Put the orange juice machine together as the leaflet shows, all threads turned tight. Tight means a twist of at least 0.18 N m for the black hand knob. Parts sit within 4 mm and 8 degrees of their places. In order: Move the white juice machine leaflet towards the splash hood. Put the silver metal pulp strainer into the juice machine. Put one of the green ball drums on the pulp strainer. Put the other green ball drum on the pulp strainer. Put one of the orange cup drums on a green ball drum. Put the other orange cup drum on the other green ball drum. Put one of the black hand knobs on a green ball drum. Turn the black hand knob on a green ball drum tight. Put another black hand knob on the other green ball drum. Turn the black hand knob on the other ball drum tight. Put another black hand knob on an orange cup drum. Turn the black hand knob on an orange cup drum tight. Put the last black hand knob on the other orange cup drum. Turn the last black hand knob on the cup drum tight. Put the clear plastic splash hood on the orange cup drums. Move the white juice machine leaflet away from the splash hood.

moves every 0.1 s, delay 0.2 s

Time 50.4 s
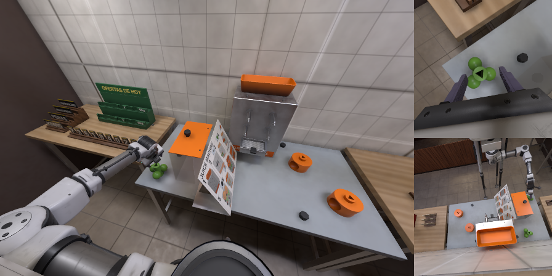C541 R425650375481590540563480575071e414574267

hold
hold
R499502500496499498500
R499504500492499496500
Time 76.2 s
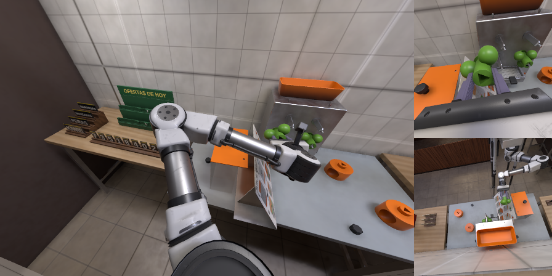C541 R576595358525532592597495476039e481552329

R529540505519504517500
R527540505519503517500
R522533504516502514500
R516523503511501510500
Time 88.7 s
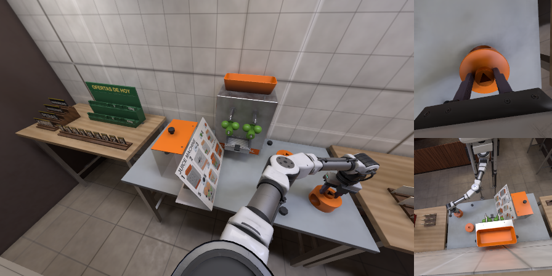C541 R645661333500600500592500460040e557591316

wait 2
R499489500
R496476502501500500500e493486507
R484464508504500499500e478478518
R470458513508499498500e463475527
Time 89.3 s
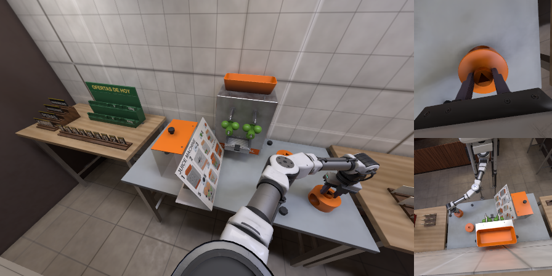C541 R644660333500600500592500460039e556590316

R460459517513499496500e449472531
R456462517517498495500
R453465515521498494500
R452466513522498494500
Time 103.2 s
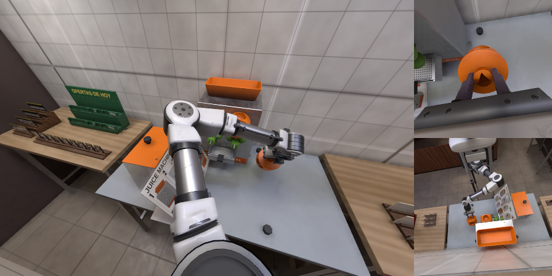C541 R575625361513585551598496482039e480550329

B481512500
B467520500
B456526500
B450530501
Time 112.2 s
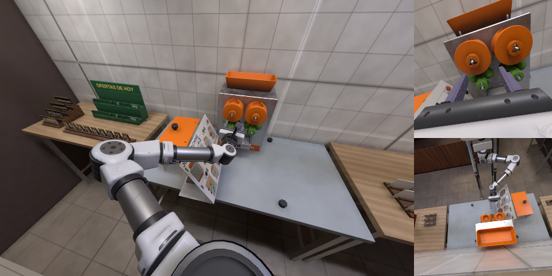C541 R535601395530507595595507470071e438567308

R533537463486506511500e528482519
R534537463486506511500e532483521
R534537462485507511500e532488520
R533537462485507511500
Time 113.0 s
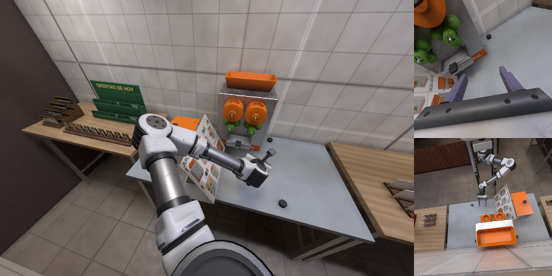C541 R562632364536553577583520448071e460557323

R533536461486509509500
R532535461486509509500
R532535461486509509500
R532535460485510509500
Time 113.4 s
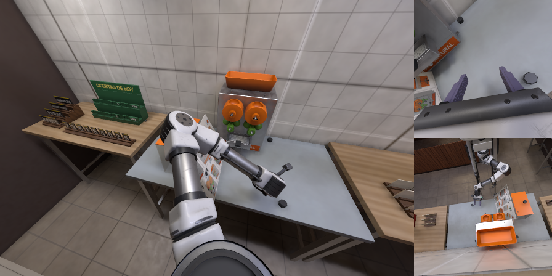C541 R578648346535573558572518433071e481560331

R531534461486510508500
R526527468489508506500
R519519477492506504500
R510510488495503502500
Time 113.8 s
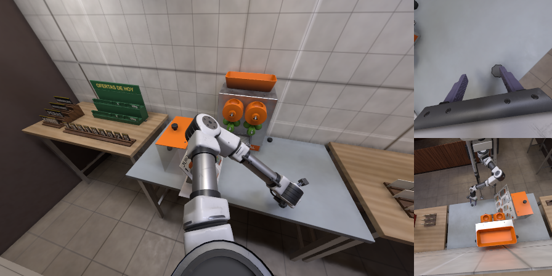C541 R589661331533585540562513422071e494564334

hold
R500500500
hold
hold
R500501501497499502500
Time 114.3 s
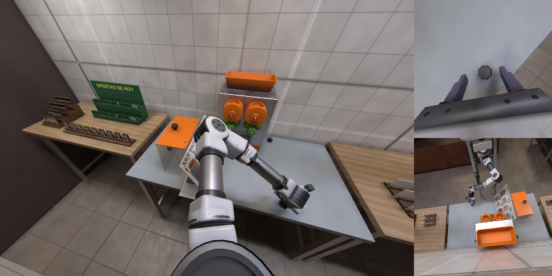C541 R593665327532589534558510419071e501567335

R500503501494497504500
R501504501491496507500
R501505501489495509500
R502504501488494510500
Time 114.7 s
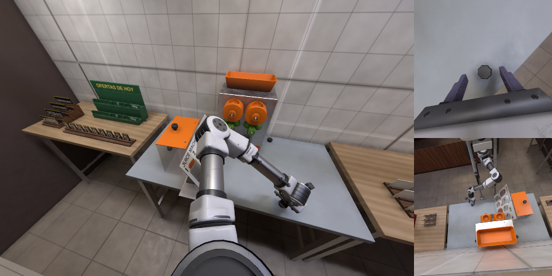C541 R593666327526592528561507421071e503566335

R501504501488494510500
R501504501487494510500
R501505501487494510500
R501508500489495508500e512510500
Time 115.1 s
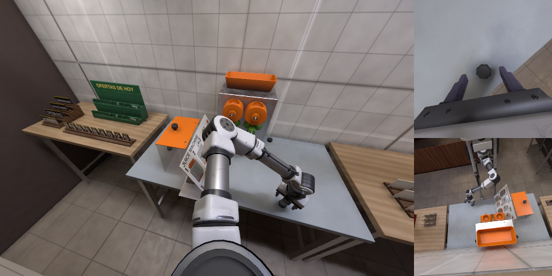C541 R593668328510599513566503425071e509567335

R501511500491496507500e511512500
R500515500495497504500e508512500
R501516500498499501460e505510500
R500512500500500500460
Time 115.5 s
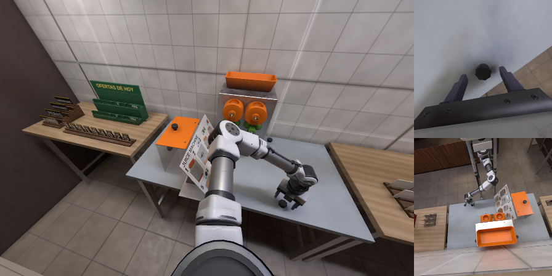C541 R593672328500600500571500429071e513572335

R500506500500500500460
R500503500500500500460
R500501500500500500471
hold
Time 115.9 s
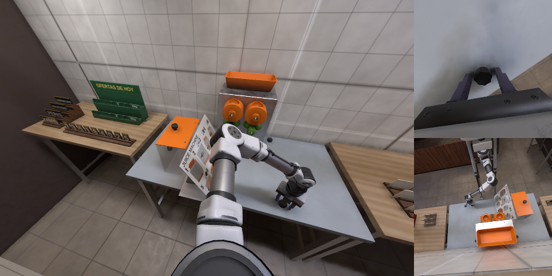C541 R593676328500600500571500429039e514574335

R500500500
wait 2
R499489501501500500500
R496477504
R485470513505498498500
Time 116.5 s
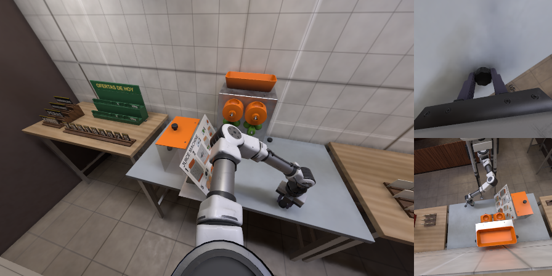C541 R593675328500600500571500429034e514573335

R472469523509496497500e466468499
R463472530513495496500e461464496
R460475533514495496500e459466493
R458478534515495495500e458470490
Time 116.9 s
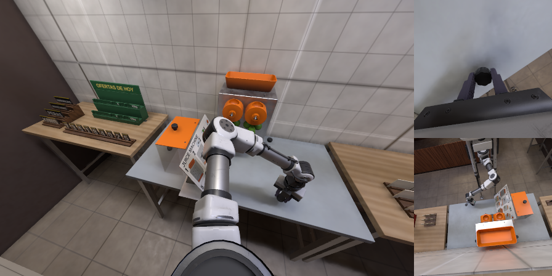C541 R586663334503600509573504432034e502561334

R458478535516495494500e452481489
R458479535516495494500e447495489
R459480535516495494500
R458481535516495493500
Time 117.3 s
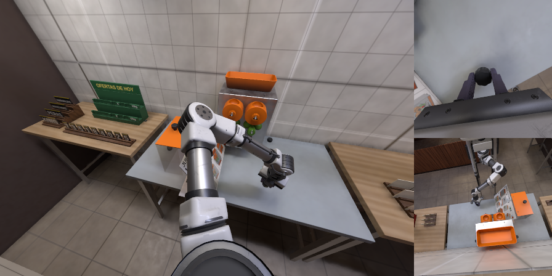C541 R571655347509596528578511438034e488553331

R458482535517495493500e446508481
R457482536517494492500e446516479
R458484535516495492500e449514476
R465487528514496493500e463509479
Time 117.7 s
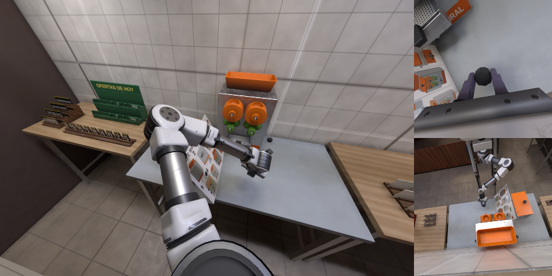C541 R551646363515584553584517449034e460555322

R475491520510497495500e474508484
R487495511506498497500
hold
hold
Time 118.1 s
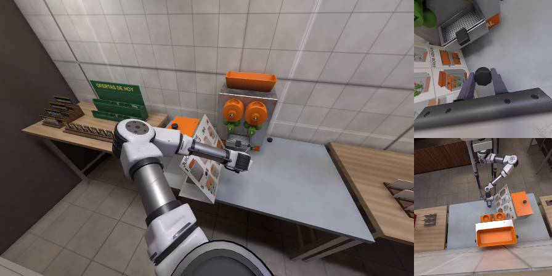C541 R538641374519571567588517457034e448558315

R500500500
R500500500
B500496500
B500489500
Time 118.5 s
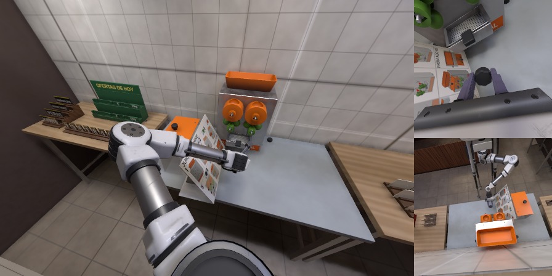C541 R538641374519571568589518457034e448558315

B500481500
B500475500
B500469500
B499464500
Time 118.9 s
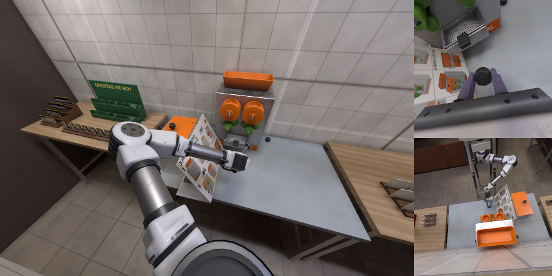C541 R538640374519571568589517457034e448558315

B499460500
B499458500
B500458500
B500460500
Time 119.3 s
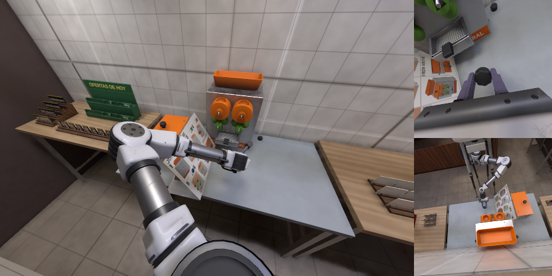C541 R538640374519571568589517457034e446558316

B500463500
B499467500
B499472500
B499478500
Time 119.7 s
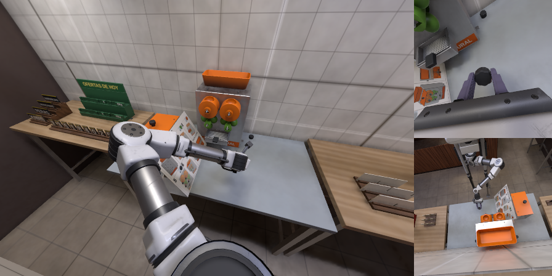C541 R538641374519571568589518457034e448558315

B500485500
hold
hold
hold
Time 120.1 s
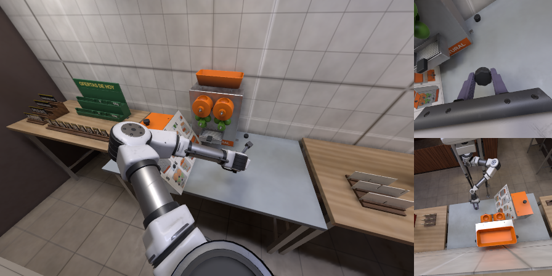C541 R538641374519571568589518457034e448558315

hold
hold
R492495506503499498500
R482490514507498496500
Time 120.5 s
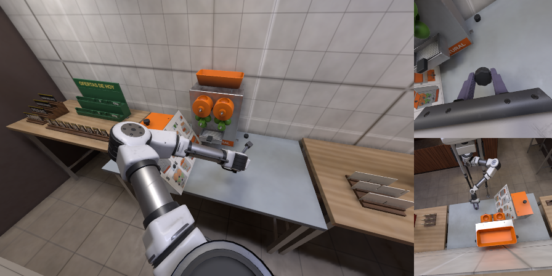C541 R538641374519571568589518457034e448558315

R470484523512497493500
R463481529516497491500
R458480533517497490500
R457480533517497490500
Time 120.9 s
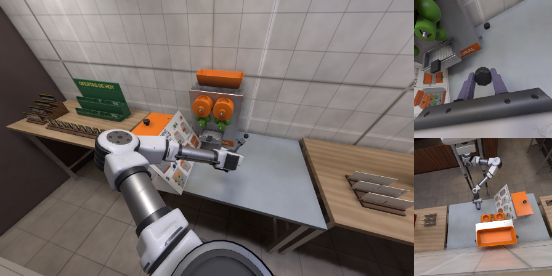C541 R527635383522558579592516463034e437563307

R458481534517497490500
R459481534517497489500
R458483535518498489500
R458484535518498489500
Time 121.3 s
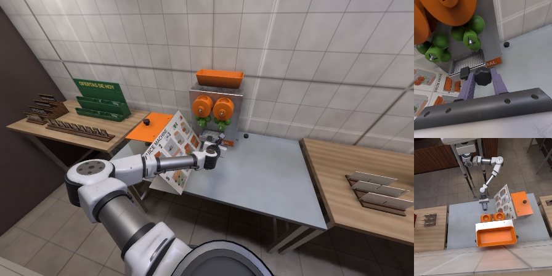C541 R512628395525537589594511469034e428573296

R458485534517499490500
R459486533515499490500
R465490527512499493500
R475494520508499495500
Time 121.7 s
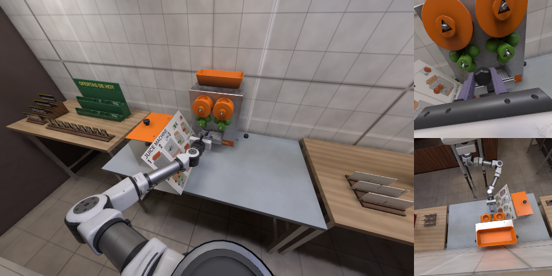C541 R492621411527508596596502473034e424602283

R487497510
hold
R500500500
hold
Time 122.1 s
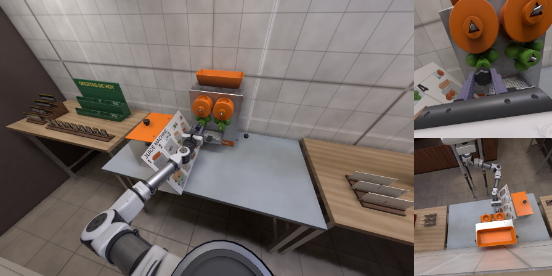C541 R485619416526500597597500474034e426612281

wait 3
R500500500
hold
hold
R501500504501500499500
R502500507
R503500508
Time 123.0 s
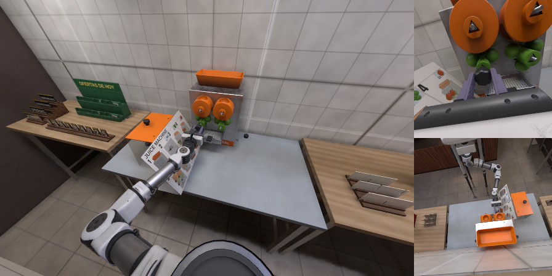C541 R486619416526500597597500474034e426612281

R502499507
R502499506
R502499506
R502500507
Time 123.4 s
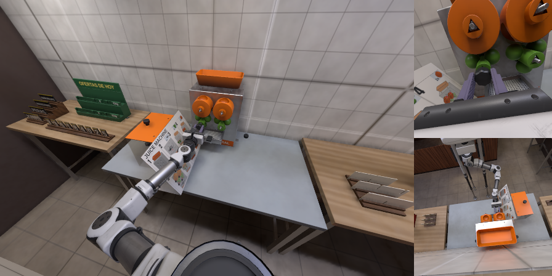C541 R486619419526499597597499474034e428613283

R502500506
R501500504501500500500
hold
hold
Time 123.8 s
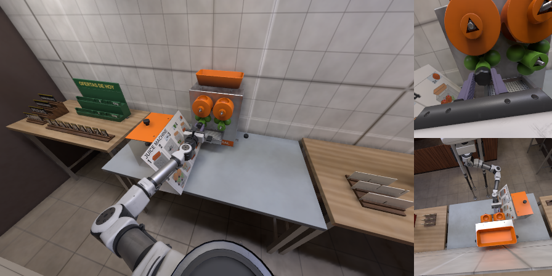C541 R487619421526500597596499474034e429613285

R501500502506500522500
R501500502512500545500
R501501502516500556500e492463512
R501501502516499557500
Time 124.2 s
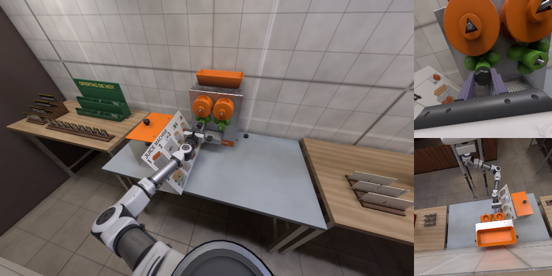C541 R487619422526499596595520474034e428608287

R501501502516499557500e497454517
R501502502516499557500
R501502502516499557500
R501502502516499558500
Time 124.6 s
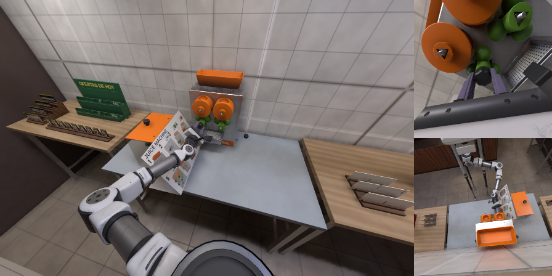C541 R488619421527499596550586487034e426590293

R500502502516499558500
R500502502516499557500
R500502502516499557500
R500502502515499554518
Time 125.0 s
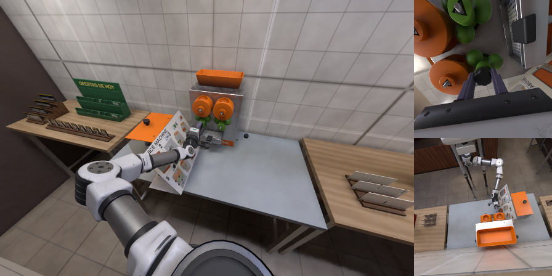C541 R488619421527499596482598506034e430574299

R500502502510500538500
R500501502505500520500
R500501502502500508500
hold
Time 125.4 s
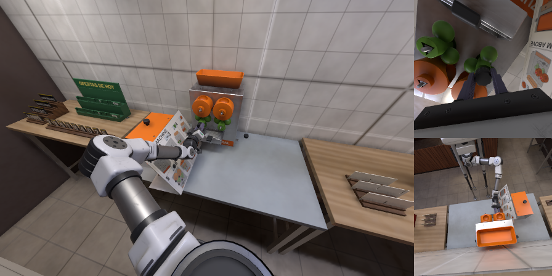C541 R488620422527499596422558522034e438560307

hold
hold
hold
hold
R499500500494500478500
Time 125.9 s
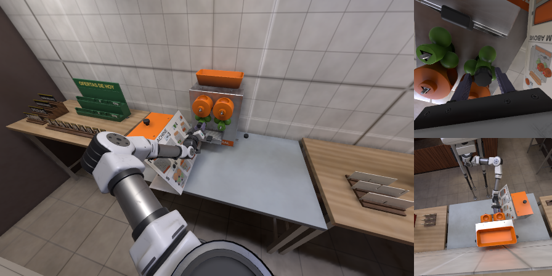C541 R488620422527499596419554523052e438560307

R499500500488500455500
R498500500484500444500e477539481
R499499500484501444500
R499499500485501445500
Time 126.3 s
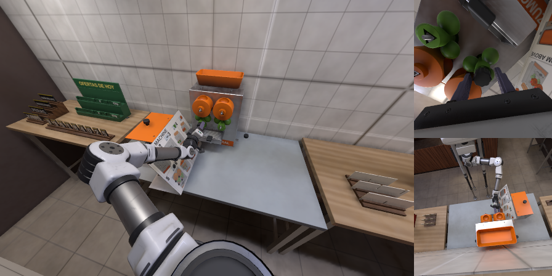C541 R488620422526499596456589513052e433569302

R499499500485501445500
R500500500485501444500
R500500499485500444500
R500500499485500444500
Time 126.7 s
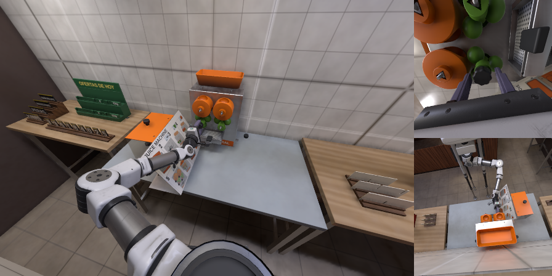C541 R487620422527499596524597494052e427582296

R500499499485501444500
R500500500485501445500
R500500500485501445500
R501500500485501445500
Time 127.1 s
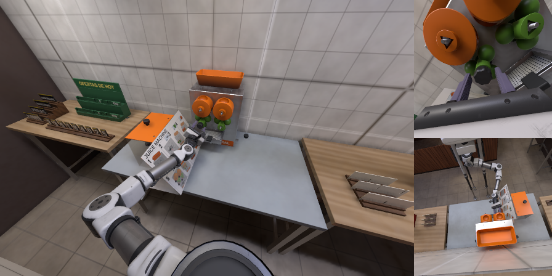C541 R487620422526499596590537476052e428606288

R500500500485501444500
R500500500485500445500
R500500499484500445500
R501500499484501445500
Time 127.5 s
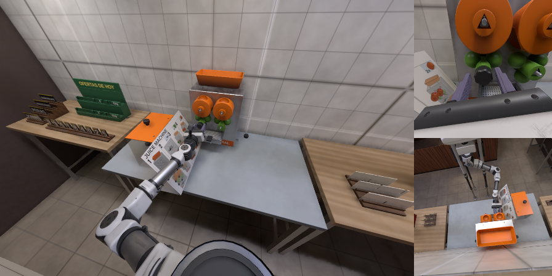C541 R487620422526499596587457476052e432620284

R500500500485501445500
R500500500485501445500
R500500500485500445500
R500499500485500445500
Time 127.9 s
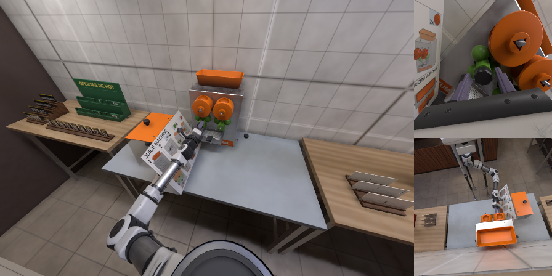C541 R487620422527499596537408489052e436626282

R501500500485501444500
R500500500485501444500
R500500500484501445500e522522497
R500500500484501445500
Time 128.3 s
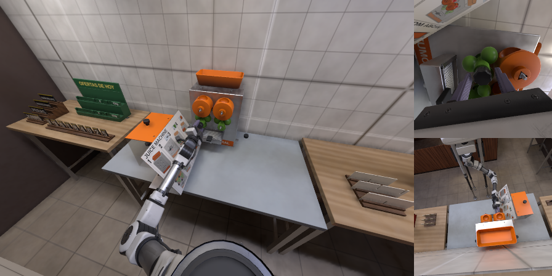C541 R487620422526499596450414512052e444637281

R500500500485501445500
R499500500485501445500
R500500500485501445500
R500500500485501445500e531519501
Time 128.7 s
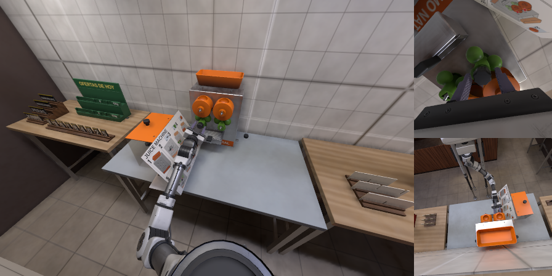C541 R487620422527499596406480526052e455646280

R500500500485500448475
R500500500490500464500
R501500500495500481500
R499500500
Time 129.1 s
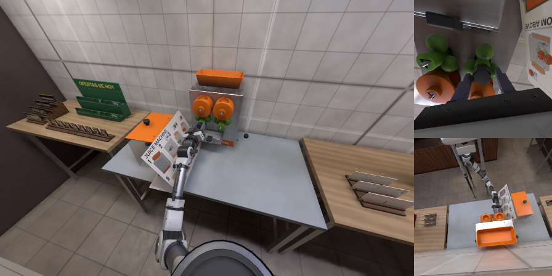C541 R488620422527499596416549523050e466652281

hold
R499500500500500500500
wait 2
R499500500500500500490
hold
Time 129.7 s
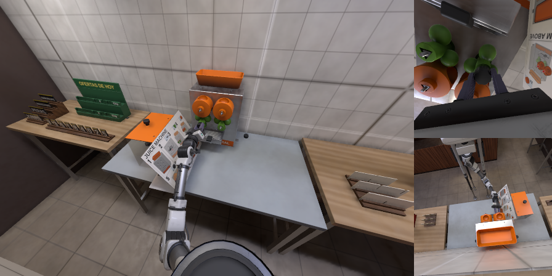C541 R488620422527499596420555523035e467653281

hold
R500500500506499523500e486494498
R500500500512499545500
R500501500515499556500
R500501500516499556500
R500502500516499556500
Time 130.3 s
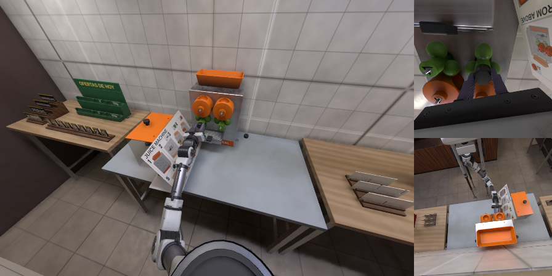C541 R488620422527499596404507527035e459648280

R499502500516499556500
R499502500515498556500
R499503500516498556500
R499503500516498556500
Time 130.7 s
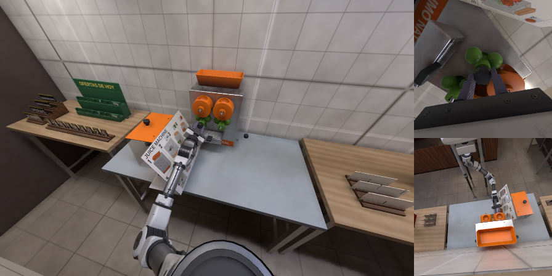C541 R488620422527499596424438521035e449642280

R498503500516498556500
R498503500516498556500
R498503500516499556500
R497503500515499556500
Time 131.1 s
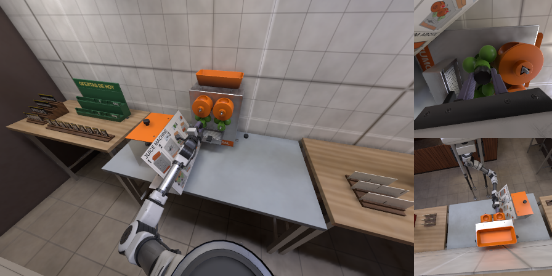C541 R487620422527499596502400498035e440632282

R497503501515499556500
R497502501516498556500
R497502501516498556500
R496502501516498555500
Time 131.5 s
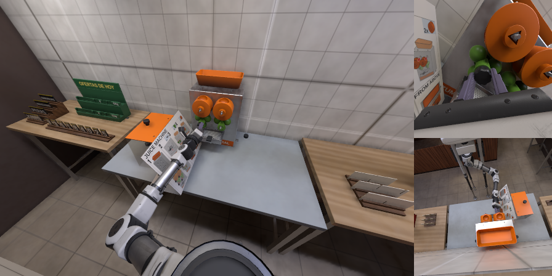C541 R487620422528499596566427481035e435625283

R496501501515498556500
R496501501515498556500
R496500501516498556500
R497500501516498556500
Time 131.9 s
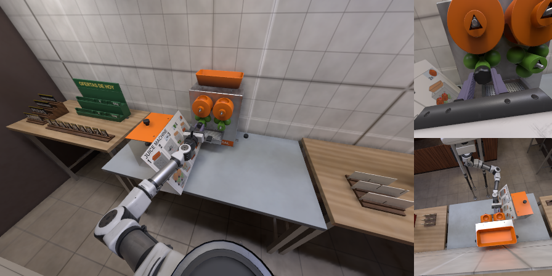C541 R487620422527499596596502473035e430616285

R497500501516498556500
R497499500516498555500
R497499500516498555500e500451517
R498499500516499556500
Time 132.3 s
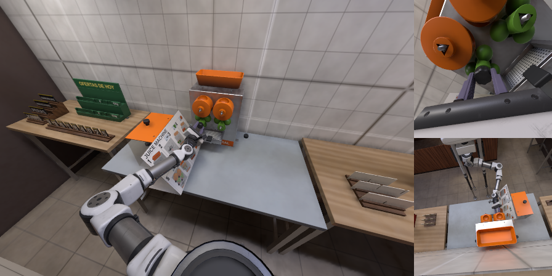C541 R487620422527499596556581484034e426594291

R498499500516499556500
R498499500516499556500
R499499500517499556500
R499499500517499556500
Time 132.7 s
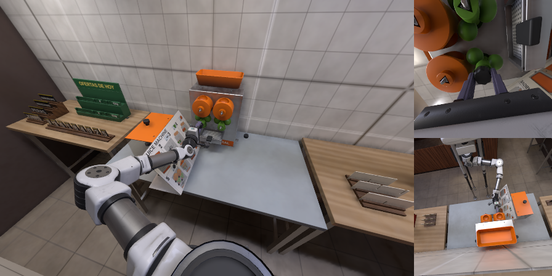C541 R487619422527500596481598506034e429574299

R499499500516499552518
R499499500511499537500
R499499500506499519500
hold
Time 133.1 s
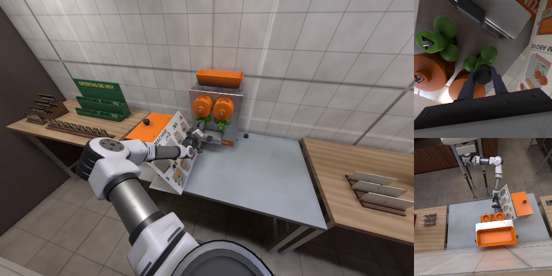C541 R487619422527500596425563521034e435562305

R502500500501500501500
hold
hold
hold
